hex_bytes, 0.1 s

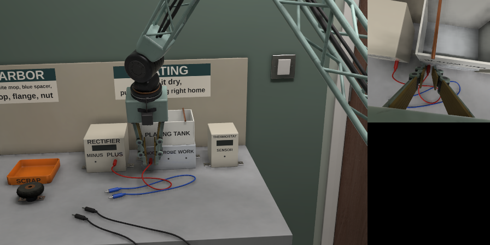R -117 523 1225, -2 95 31, 100 0 6, 24. Base. Camera 584, -1 32 95, 100 2 0

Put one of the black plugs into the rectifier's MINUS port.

800800800800800800DD8800800800
